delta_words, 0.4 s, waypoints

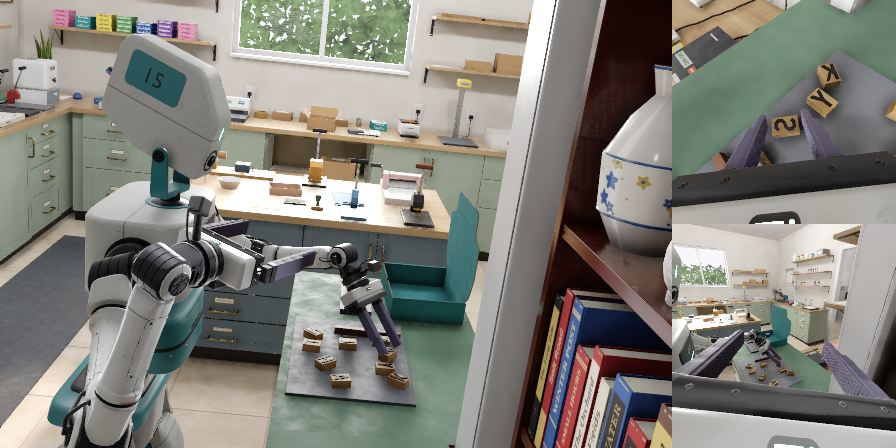R -63 374 1102, 52 7 85, 84 13 -52, 128. L 220 800 1629, 54 74 -40, -60 0 -80, 56. Base. Camera 1704, 3 29 96, 99 -10 0

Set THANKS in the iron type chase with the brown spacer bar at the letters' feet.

R right 0 L down 6 close 20 B500500500
